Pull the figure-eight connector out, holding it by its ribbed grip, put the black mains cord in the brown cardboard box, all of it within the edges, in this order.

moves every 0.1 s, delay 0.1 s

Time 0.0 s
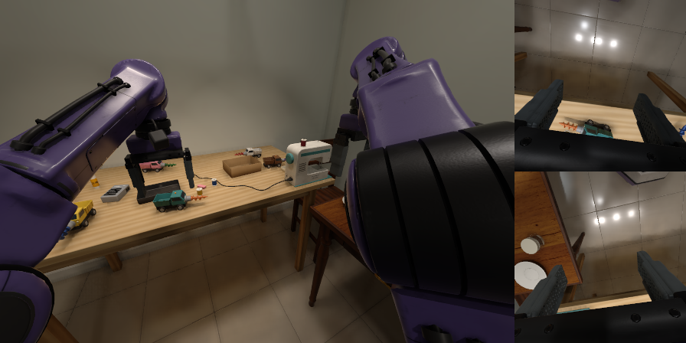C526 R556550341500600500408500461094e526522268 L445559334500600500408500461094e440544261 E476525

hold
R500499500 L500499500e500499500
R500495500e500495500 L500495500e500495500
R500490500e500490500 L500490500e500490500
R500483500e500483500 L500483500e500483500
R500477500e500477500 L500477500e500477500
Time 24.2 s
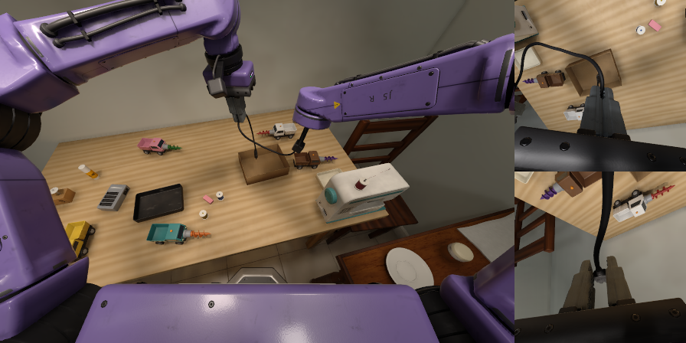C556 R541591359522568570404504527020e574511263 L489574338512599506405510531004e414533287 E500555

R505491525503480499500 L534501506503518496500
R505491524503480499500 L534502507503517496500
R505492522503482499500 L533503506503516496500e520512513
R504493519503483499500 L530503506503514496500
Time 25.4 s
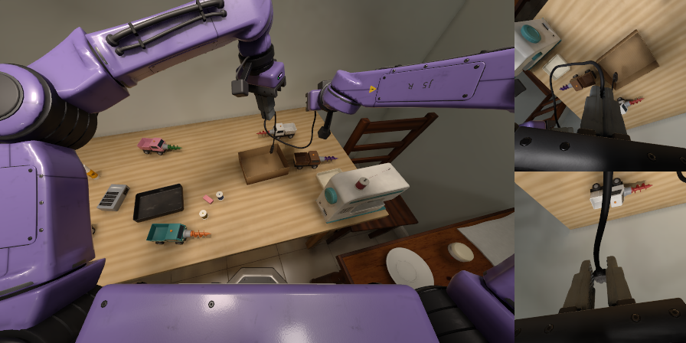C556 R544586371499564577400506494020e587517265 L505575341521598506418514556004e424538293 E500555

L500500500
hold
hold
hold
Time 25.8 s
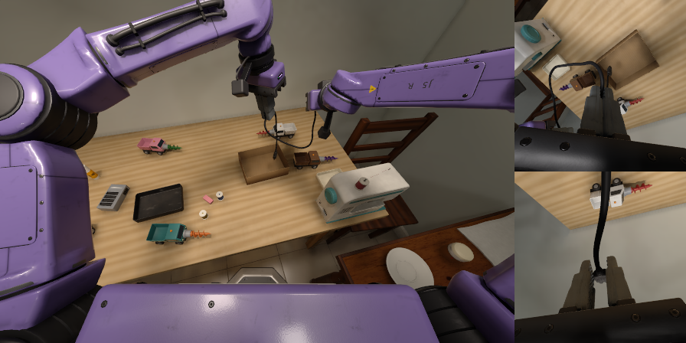C556 R544586371499564577400505494020e587517265 L505575341521598506418514556004e425538293 E500555

hold
hold
hold
hold
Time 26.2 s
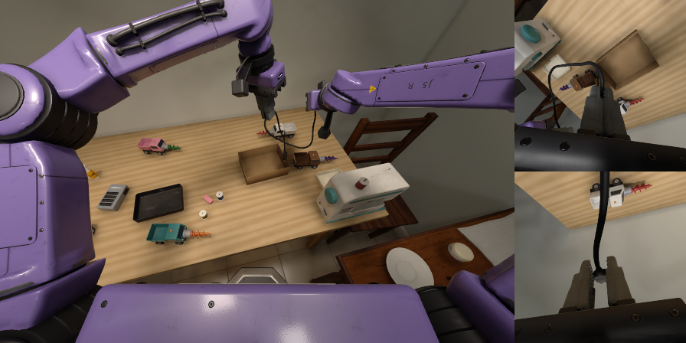C556 R544587371499564577400505494020e587517265 L505575341521598506418514556004e424538293 E500555

hold
hold
hold
hold
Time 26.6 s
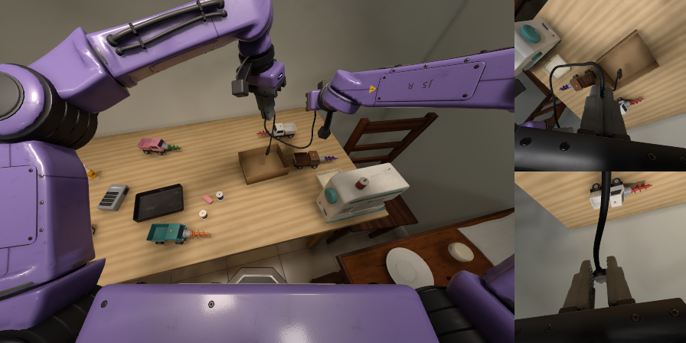C556 R544586371499564577400505494020e587517265 L505575341521598506418514556004e424538293 E500555

hold
hold
hold
hold
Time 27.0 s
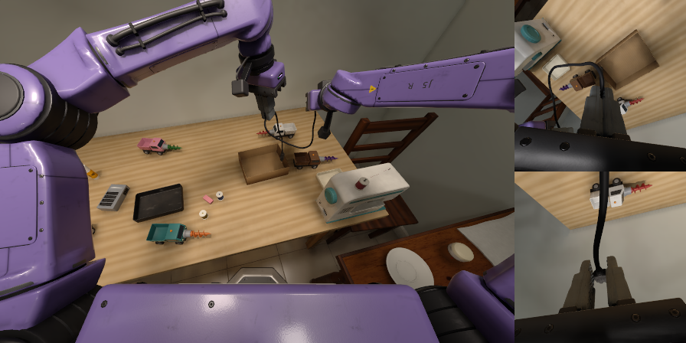C556 R544586371499564577400505494020e587517265 L505575341521598506418514556004e424538293 E500555

hold
hold
hold
hold
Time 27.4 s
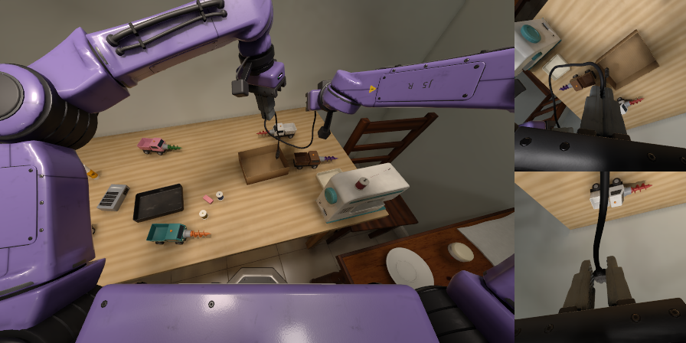C556 R544586371499564577400505494020e587517265 L505575341521598506418514556004e424538293 E500555

hold
hold
hold
hold
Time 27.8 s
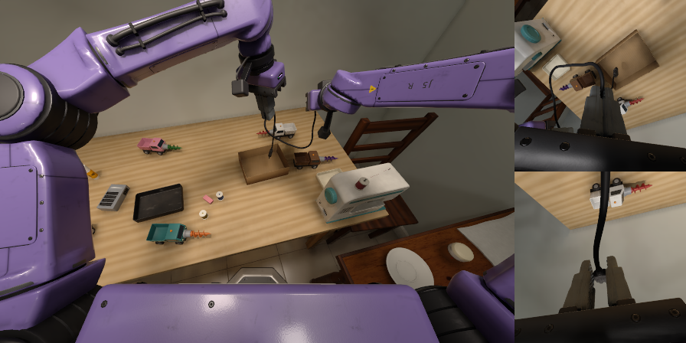C556 R544586371499564577400505494020e587517265 L505575341521598506418514556004e424538293 E500555

hold
hold
hold
hold
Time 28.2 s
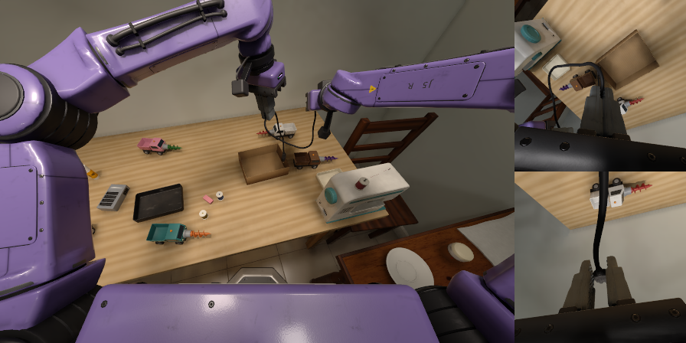C556 R544586371499564577400505494020e587517265 L505575341521598506418514556004e424538293 E500555

hold
hold
hold
hold
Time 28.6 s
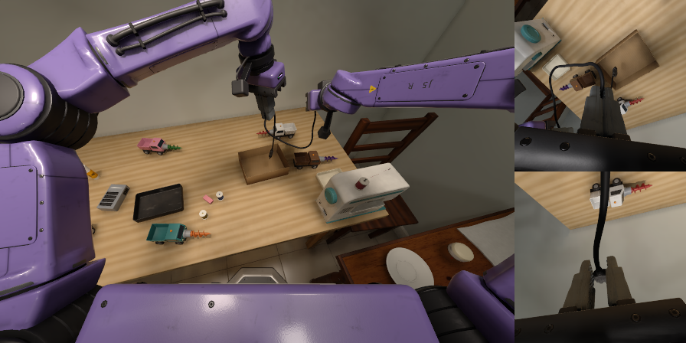C556 R544586371499564577400505494020e587517265 L505575341521598506418514556004e424538293 E500555

hold
hold
hold
hold
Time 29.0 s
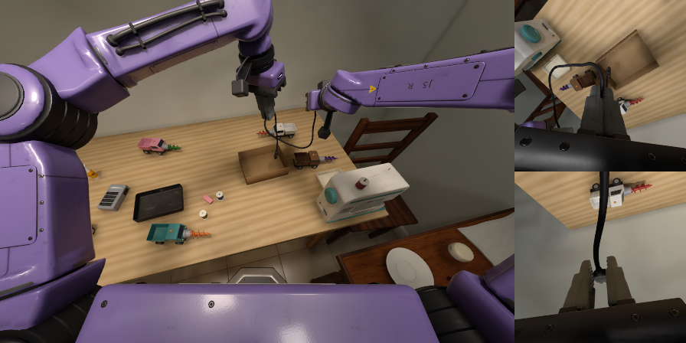C556 R544586371499564577400505494020e587517265 L505575341521598506418514556004e424538293 E500555

hold
hold
hold
hold
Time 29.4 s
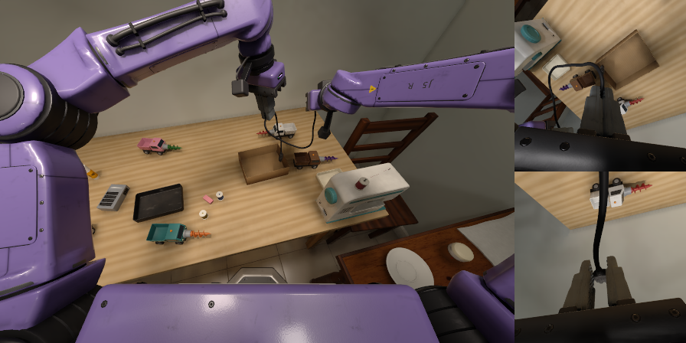C556 R544586371499564577400505494020e587517265 L505575341521598506418514556004e424538293 E500555

hold
hold
hold
hold
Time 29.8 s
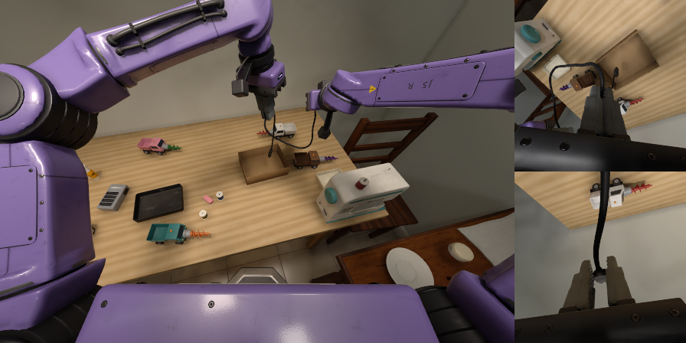C556 R544586371499564577400505494020e587517265 L505575341521598506418514556004e424538293 E500555

hold
hold
hold
hold
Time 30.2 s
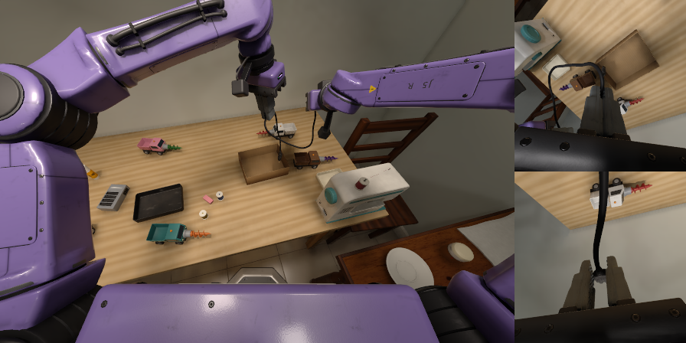C556 R544586371499564577400505494020e587517265 L505575341521598506418514556004e424538293 E500555

hold
hold
hold
hold
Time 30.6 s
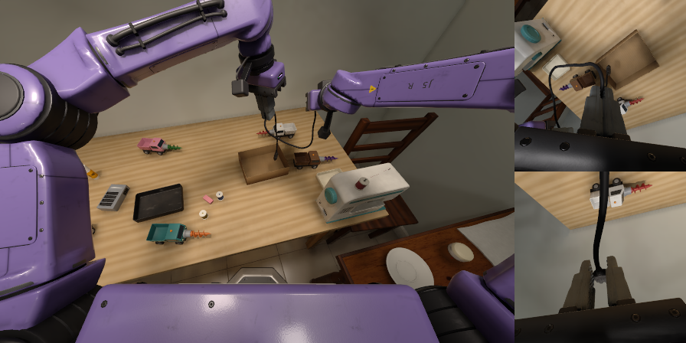C556 R544586371499564577400505494020e587517265 L505575341521598506418514556004e424538293 E500555

hold
hold
hold
hold
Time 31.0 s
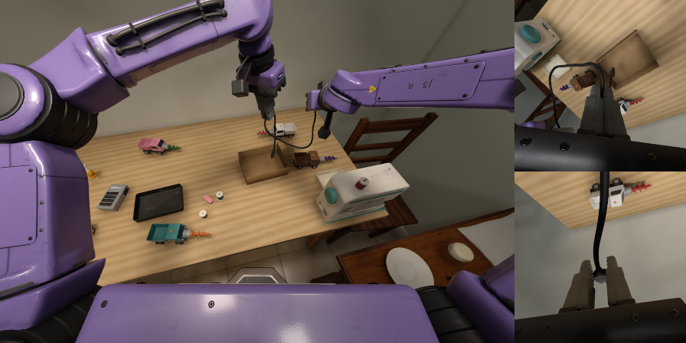C556 R544586371499564577400505494020e587517265 L505575341521598506418514556004e424538293 E500555

hold
hold
hold
hold
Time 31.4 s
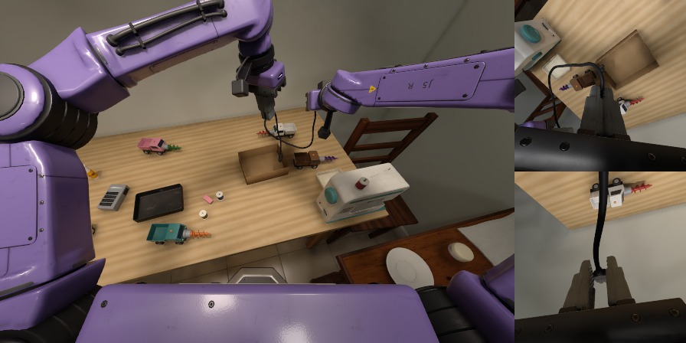C556 R544586371499564577400505494020e587517265 L505575341521598506418514556004e424538293 E500555

hold
hold
hold
hold
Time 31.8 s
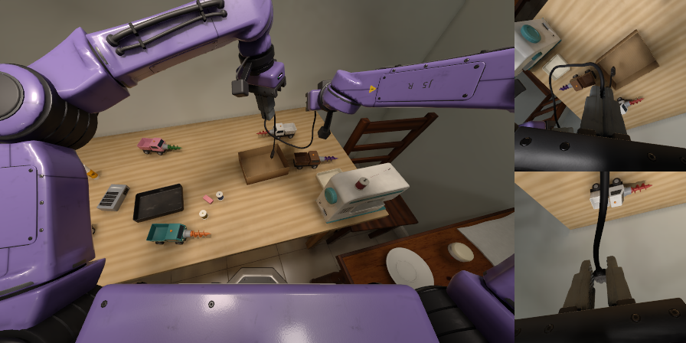C556 R544586371499564577400505494020e587517265 L505575341521598506418514556004e424538293 E500555

hold
hold
hold
hold
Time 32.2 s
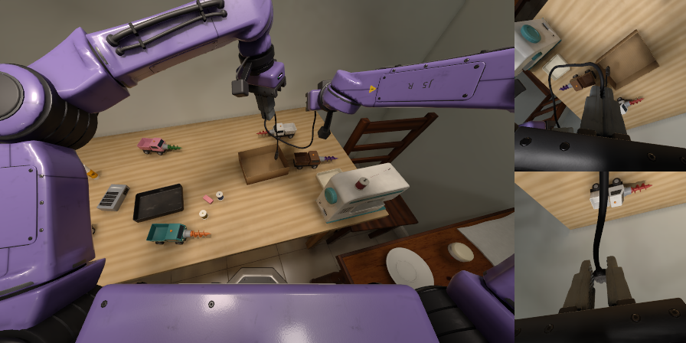C556 R544586371499564577400505494020e587517265 L505575341521598506418514556004e424538293 E500555

hold
hold
hold
hold
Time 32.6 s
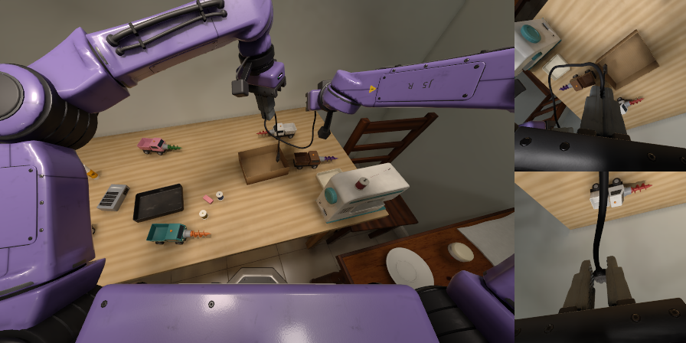C556 R544586371499564577400505494020e587517265 L505575341521598506418514556004e424538293 E500555

hold
hold
hold
hold
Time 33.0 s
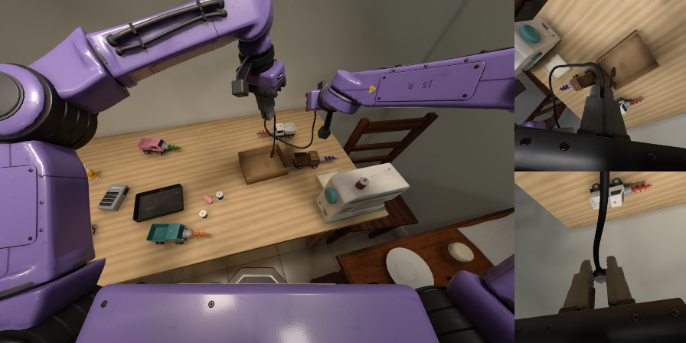C556 R544586371499564577400505494020e587517265 L505575341521598506418514556004e424538293 E500555

hold
hold
hold
hold
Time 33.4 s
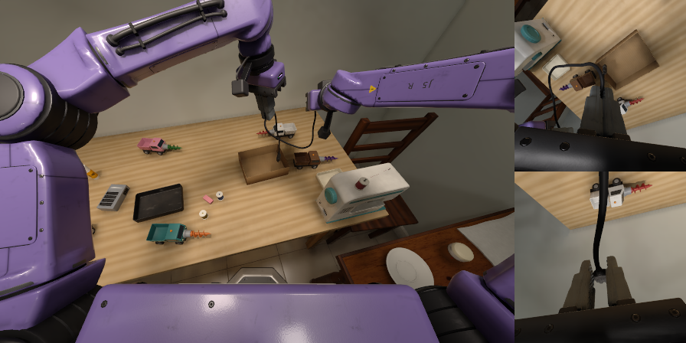C556 R544586371499564577400505494020e587517265 L505575341521598506418514556004e424538293 E500555

hold
hold
hold
hold
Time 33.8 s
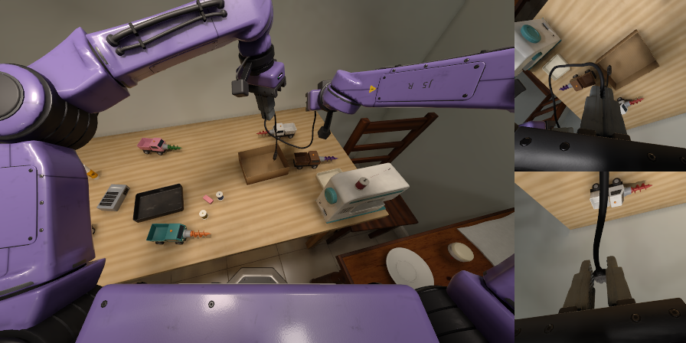C556 R544586371499564577400505494020e587517265 L505575341521598506418514556004e424538293 E500555

hold
hold
hold
hold
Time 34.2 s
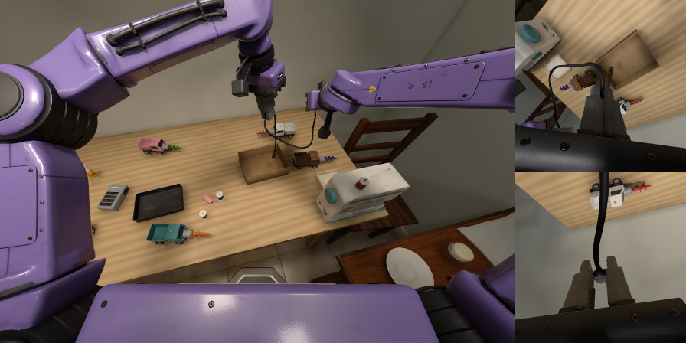C556 R544586371499564577400505494020e587517265 L505575341521598506418514556004e424538293 E500555

hold
hold
hold
hold
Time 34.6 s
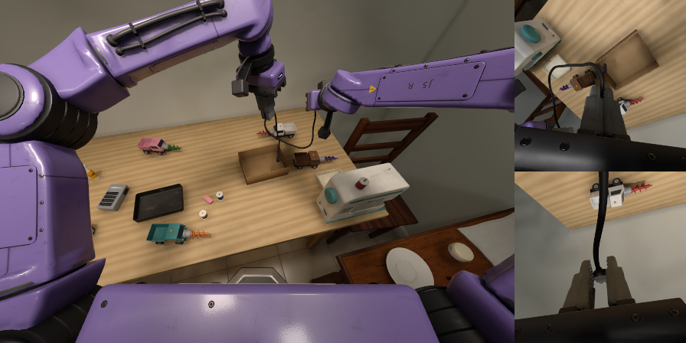C556 R544586371499564577400505494020e587517265 L505575341521598506418514556004e424538293 E500555

hold
hold
hold
hold
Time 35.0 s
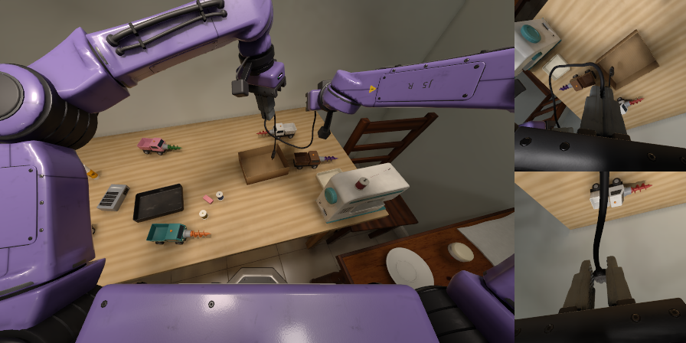C556 R544586371499564577400505494020e587517265 L505575341521598506418514556004e424538293 E500555

hold
hold
hold
hold
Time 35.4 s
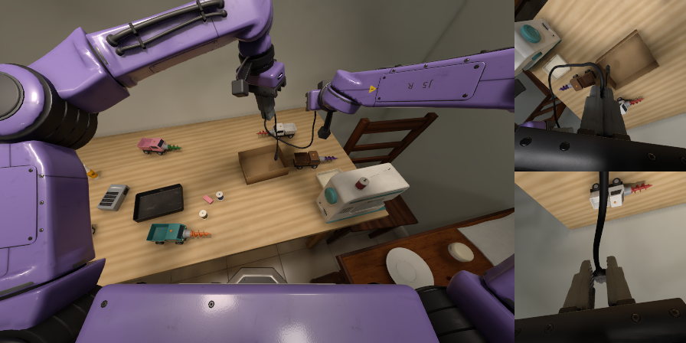C556 R544586371499564577400505494020e587517265 L505575341521598506418514556004e424538293 E500555

hold
hold
hold
hold
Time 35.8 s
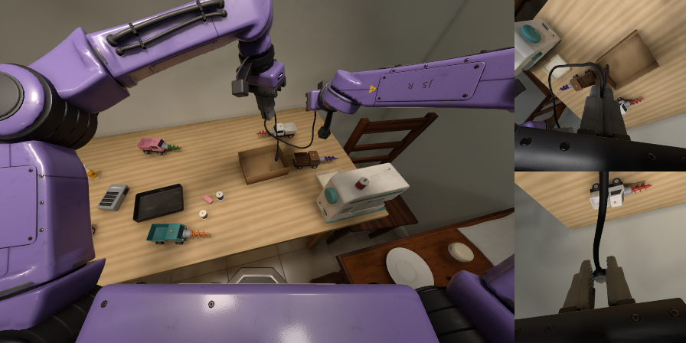C556 R544586371499564577400505494020e587517265 L505575341521598506418514556004e424538293 E500555

hold
hold
hold
hold
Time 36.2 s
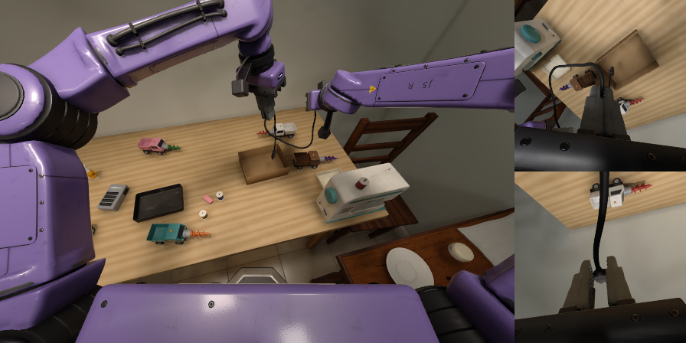C556 R544586371499564577400505494020e587517265 L505575341521598506418514556004e424538293 E500555

hold
hold
hold
hold
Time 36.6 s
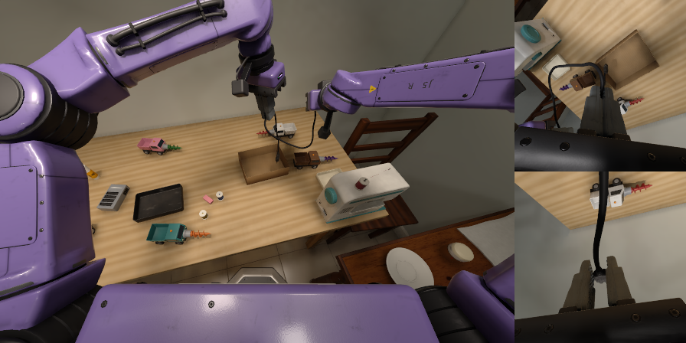C556 R544586371499564577400505494020e587517265 L505575341521598506418514556004e424538293 E500555

R501503500500499499500 L501502499
R502507501500498498500 L501507498500501500500
R505519503500494495500 L503520496499501500500
R508531505500489492500 L505534495498502500500
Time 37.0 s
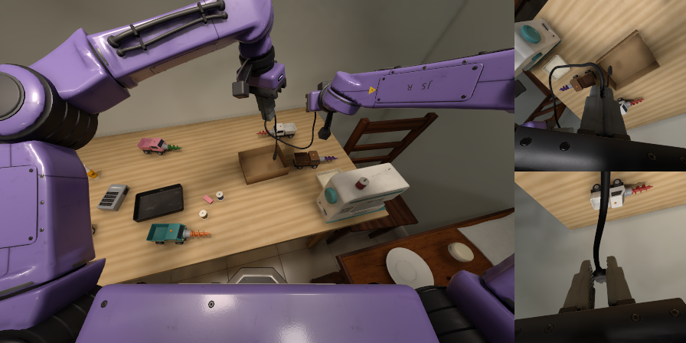C556 R544588371499564577401507492020e587517265 L506577340521598506419514557004e424538293 E500555

R510542508500485489500 L506547497498501500500e496520510
R511547510501482488500 L505554501500500500500e494524511
R510545511503480489500 L501558508503498499500e491526511
R508540511504480490500 L497558516507496498500e488526509
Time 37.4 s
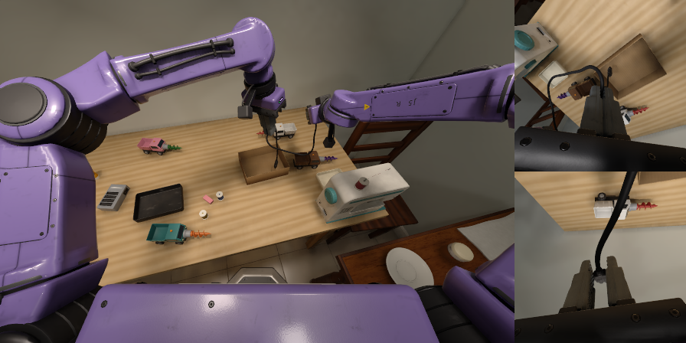C556 R547602374493564576405519475020e589522271 L507593340521598505419514557004e423545296 E500555

R505531511506480493500 L493555524510494496500e485525507
R502524512507481495500 L489552531513492496500e484524505
R497518513507481497500 L486548537515490495500e484521503
R493514515508481498500 L483547540515488496500e487521503
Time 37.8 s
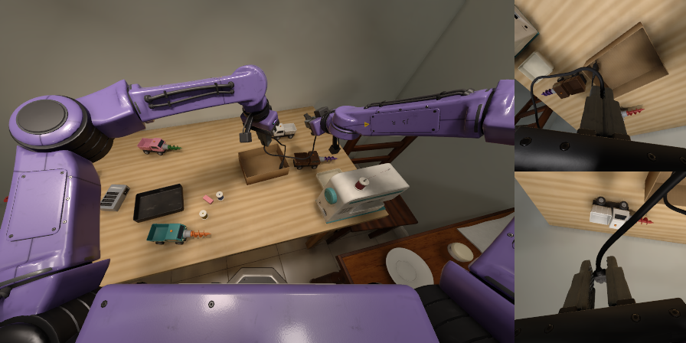C556 R548611378481560578414527458020e596532275 L505610349523595518415511552004e418552298 E500555

R487513518508479498500 L481546539514487497500e490520503
R482514520509478498500 L480547535511486498500e494521504
R475518524508477497500 L480550527506485500500e500520505
R470522526508476497500 L481553518501484501500e505520506
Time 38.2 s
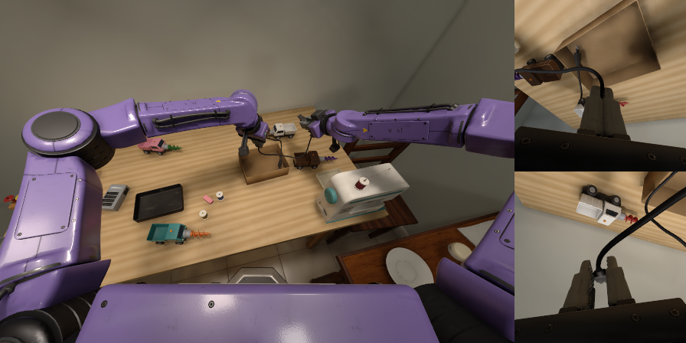C556 R543615384465554576426534442020e601542280 L499624360522592533409507540004e416558299 E500555

R464524526506476495500 L485554508495484501500e508520506
R462525523505476494500 L488553499492484501500e510519506
R462523518502477493500 L491552492490483500500e510518505
R462520512500478493500 L494550487490483499500e510520505
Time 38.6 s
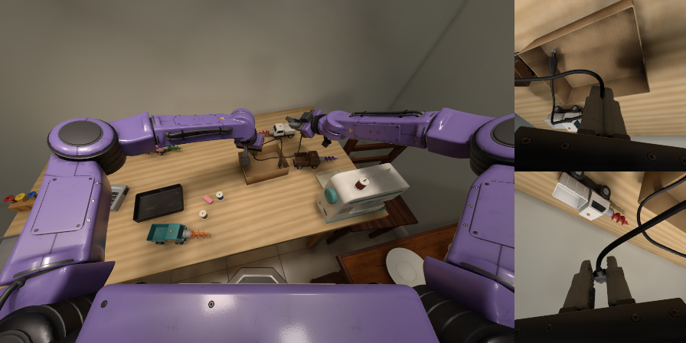C556 R533623391450553568445541427020e595552289 L495641361515594530403509523004e419564301 E500555

R464515506497479492500 L497548484491482498500
R464511502496480492500 L499546483492482497500
R460508502495480492500 L500541485493482497500
R455506503495480494500 L499536487494482498500
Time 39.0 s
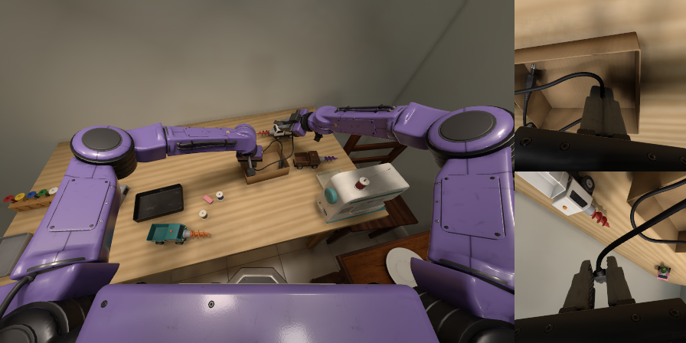C556 R522627393441560554466542416020e582553296 L494655357512596524401512503004e422570302 E500555

R448508502496479497500 L498524493496485500500
R445512498496477500500 L497513498497489502500
R449517489496476500500 L496505502499494503500
R456521479496476499500 L498502502500498503500e503501500
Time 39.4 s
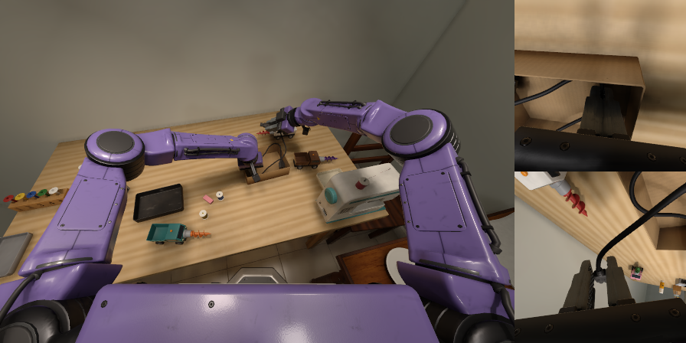C556 R505631393432564536488538408020e569562301 L493661355509597522401511489004e425571303 E500555

R466526471497477497500 L499501501501500502500e500504500
R472528467497477495500 L500502500502501501500e500502500
R478532465497478493500 L499503500502501501500e502502501
R482534465498478491500 L499504499501500502500e502500500
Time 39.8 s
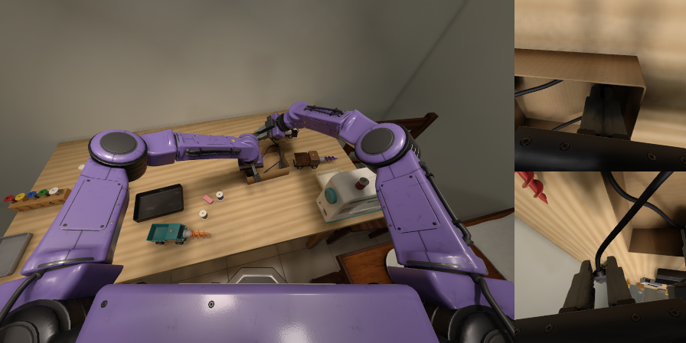C556 R495639384428568516512535407020e562569303 L493662356507597523401510489004e425572303 E500555

R487538465499479490500 L499504498500499503500
R491541467499479490500 L499505497499498504500
R497545472500481489500 L498505496497496505500
R501545478501484490500 L498505495495495506500
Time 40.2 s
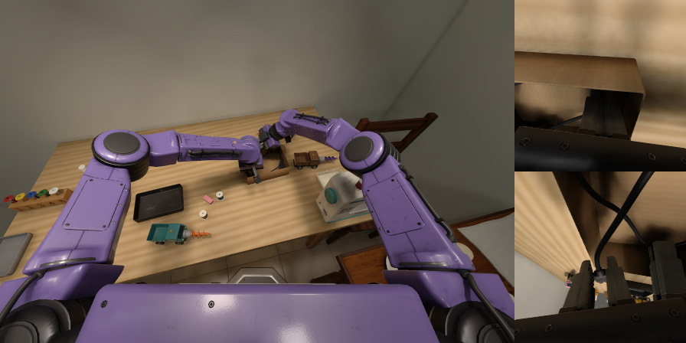C556 R492651374434575500536531412020e556575303 L493664355503597523401506487004e427572303 E500555

R503536485501489492500 L498504496495495505500
R504524492501493495500 L498503497496496504500
R503513496501497497500
hold
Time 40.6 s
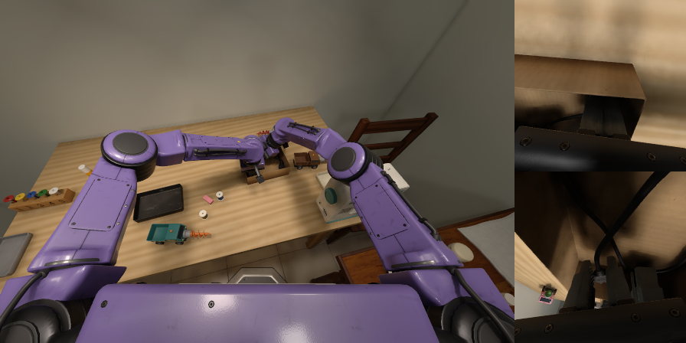C556 R493661370440580494547529417020e553581302 L492665354497598518402501482004e430573303 E500555

hold
R500500500
hold
hold
R500500500500500500517 L500500500500500500513
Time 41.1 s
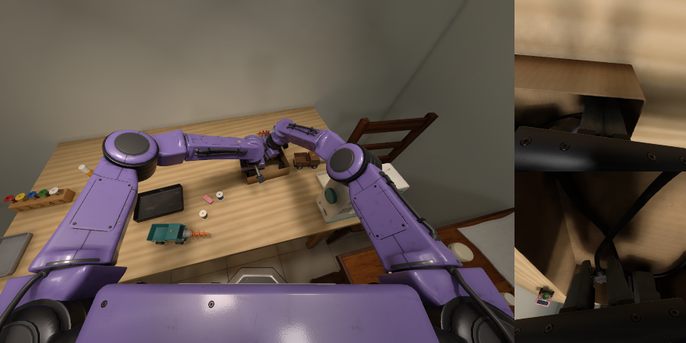C556 R493661370440580494547529417020e553581302 L492665354497598518402500482004e431573304 E500555

hold
hold
hold
hold
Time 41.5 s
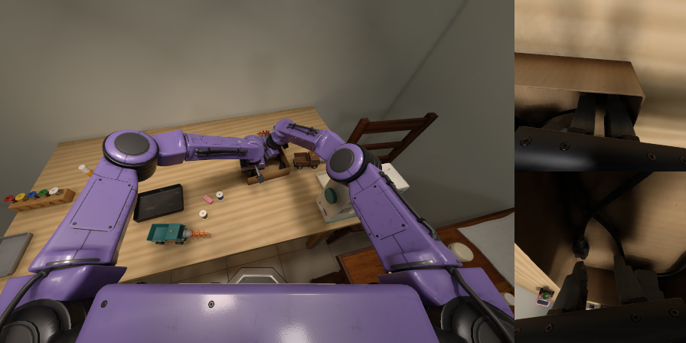C556 R493661370440580494547529417037e552581302 L492665354497598518402500482017e431573304 E500555

R500499500 L500499499501499500500
R501499500 L500497499
R502497501 L499493500503498502500
R504494502500499499500 L498489500505498503500
R505490502 L499484500506498504500
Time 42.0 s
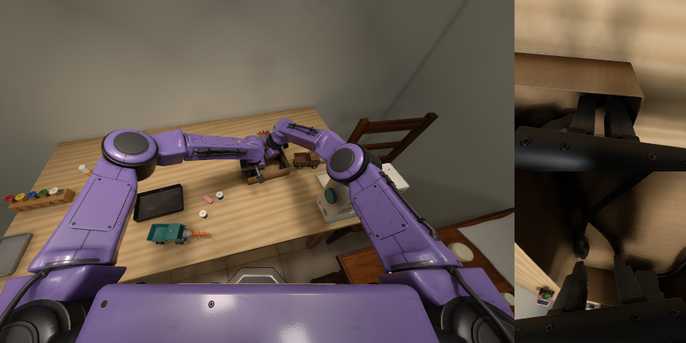C556 R494661370440580494547529417037e553581302 L492664354496598520402500481017e431571304 E500555

R506485502501499498500 L499479500506498504500
R505477501 L499473500505498504500e500481498
R504468501 L498466499e496479497
R507457501500501499500 L494457497502499502500e489474495
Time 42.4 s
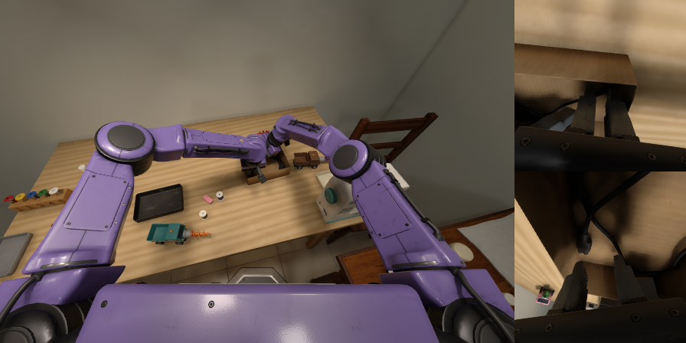C556 R495656371442581494549529418037e554575303 L491657354492596526402497478017e431565303 E500555

R513449501499502499500 L487451493501499501500e480469492
R522446501498505499500 L475449487499499501500e468466488
R532448500497508499508 L464452481498499500528e459467484
R539453500496510498500 L455457476496499500500e450471479
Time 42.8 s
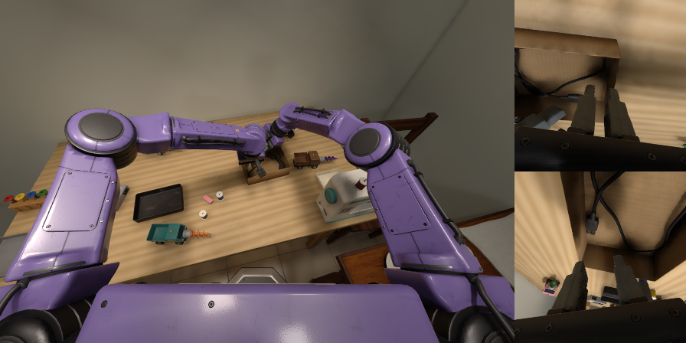C556 R499641371442582496546528416037e561561302 L487643352490596527403496477017e423555300 E500555

R543458500495511498518 L450464473495499499531e446476475
R542466501495511498500 L450471473495500499500e448482474
R538473500495510498500 L455478475495500499500e454488475
R528482500496507499500 L467486482496500500500
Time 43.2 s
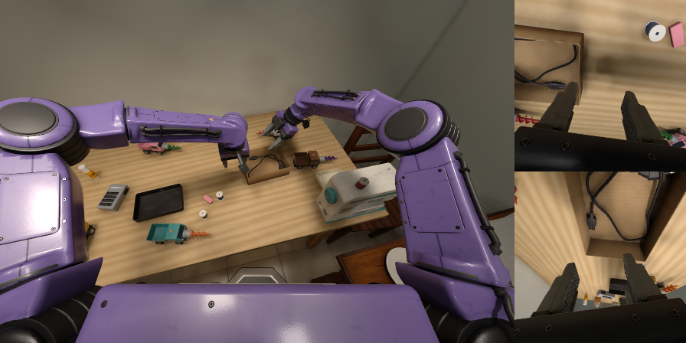C556 R512628372444583499537524410060e569551298 L472631344491597523403497477060e406548293 E500555

R518490500 L479492488
R509496501499502500500
R504499501
hold
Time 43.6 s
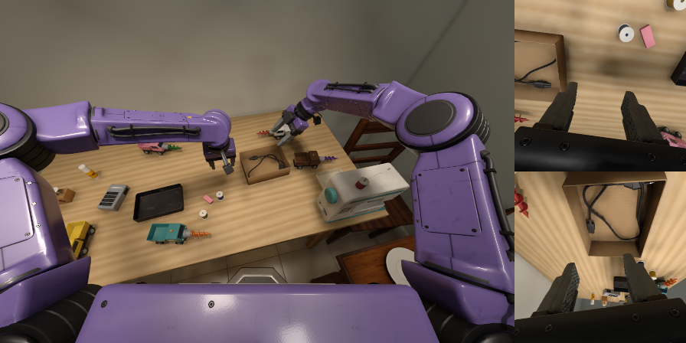C556 R518625372444583499532521408060e571549297 L465628340491598520403496477060e401547290 E500555

hold
hold
hold
hold
